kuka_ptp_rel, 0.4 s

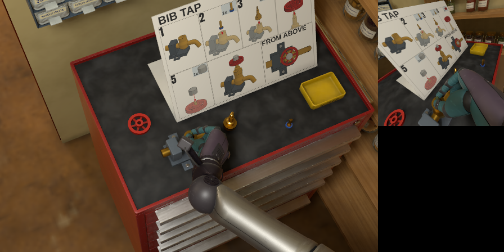R joints 87 108 63 119 3 -54 -39, 534 -128 91, 61 37 -71, 52 -85 0, 0, tips 15 38 125, 17 56 126, 6 44 65, -10 41 58, -21 40 52. Torso joints 963. Base. Camera 1 29 1300, 42 -11 -90, -19 -98 4

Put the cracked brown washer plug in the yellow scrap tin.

PTP_REL {A1 -0.13, A2 -0.52, A3 0.40, A4 0.48, A5 0.66, A6 -0.35, A7 -0.05}
SET_thumb({thumb_x 0.0, thumb_y -6.8, thumb_z 1.9})
SET_index({index_x -1.7, index_y 6.7, index_z 2.2})
SET_middle({middle_x 0.0, middle_y 0.3, middle_z 1.5})
SET_ring({ring_x 0.2, ring_y 1.4, ring_z 1.1})
SET_little({little_x -0.3, little_y -0.1, little_z 1.4})
